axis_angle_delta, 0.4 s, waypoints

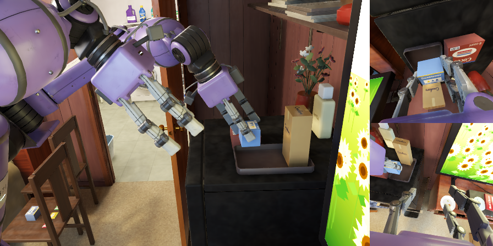R 571 -160 1354, 64 -7 -76, -11 -99 0, 80. L 727 23 1243, 50 -4 -86, 9 100 0, 58. Camera 576 -626 1565, 0 91 -41, 100 -4 -9

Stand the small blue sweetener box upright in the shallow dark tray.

right position: 0.1 0.0 0.0
left position: 0.5 -1.4 -1.9; rotation: -0.03 0.50 -0.87 1.0; gripper: 5.6
